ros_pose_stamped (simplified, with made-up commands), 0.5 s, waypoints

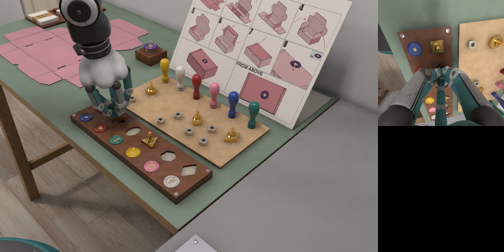R 474 -84 50, 14 2 -99, 68 -72 9, 3, tips 0 -8 147, 8 -2 147, 5 8 147, -6 8 147, -9 -3 147. Camera 248 -753 527, 43 67 -61, 85 -53 1
pose: {position: {x: 0.4739, y: -0.0845, z: 0.0500}, orientation: {x: 0.926, y: 0.371, z: 0.069, w: 0.019}}
gripper: {position: 0.0026}
thumb: {thumb_x: 0.0000, thumb_y: -0.0080, thumb_z: 0.1468}
index: {index_x: 0.0077, index_y: -0.0024, index_z: 0.1471}
middle: {middle_x: 0.0055, middle_y: 0.0081, middle_z: 0.1474}
ring: {ring_x: -0.0061, ring_y: 0.0081, ring_z: 0.1473}
little: {little_x: -0.0086, little_y: -0.0026, little_z: 0.1473}

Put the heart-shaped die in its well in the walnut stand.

pose: {position: {x: 0.4704, y: -0.0856, z: 0.0454}, orientation: {x: 0.925, y: 0.373, z: 0.070, w: 0.020}}
gripper: {position: 0.0000}
thumb: {thumb_x: 0.0000, thumb_y: 0.0025, thumb_z: 0.1407}
index: {index_x: -0.0063, index_y: 0.0036, index_z: 0.1381}
middle: {middle_x: -0.0053, middle_y: -0.0068, middle_z: 0.1362}
ring: {ring_x: 0.0049, ring_y: -0.0069, ring_z: 0.1353}
little: {little_x: 0.0074, little_y: 0.0044, little_z: 0.1363}
